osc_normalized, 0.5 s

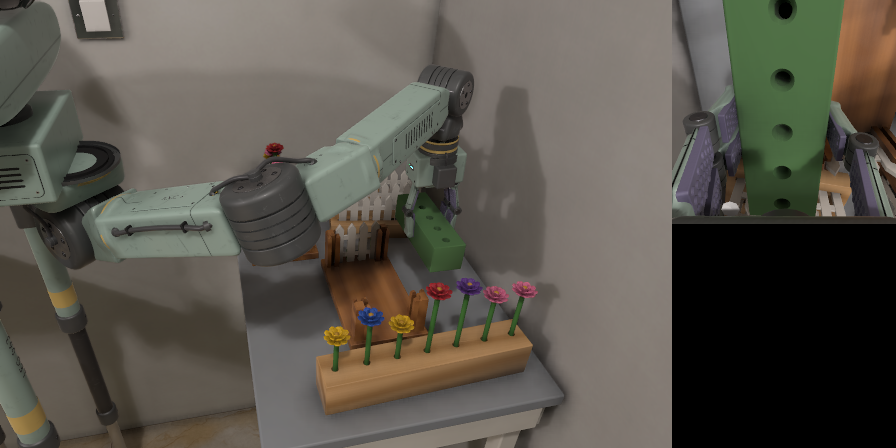R 781 -18 162, 3 0 -100, -100 -1 -3, 58. Camera 432 -716 662, 21 81 -55, 97 -23 3

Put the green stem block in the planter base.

[-0.422, -0.004, 0.071, 0.000, 0.000, 0.000, 0.13]
